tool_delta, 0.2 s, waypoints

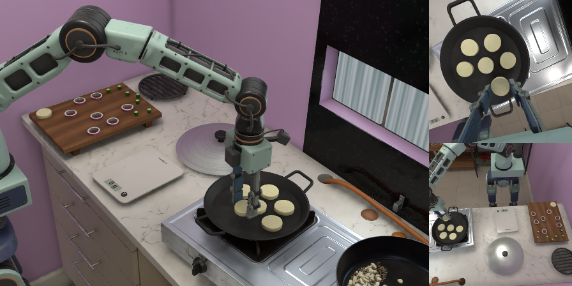R 85 916 1074, 0 100 1, 53 1 -85, 47. Base. Camera 1101, 1 57 82, 100 -2 0

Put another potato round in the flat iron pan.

R500501514499500500499 B500500500
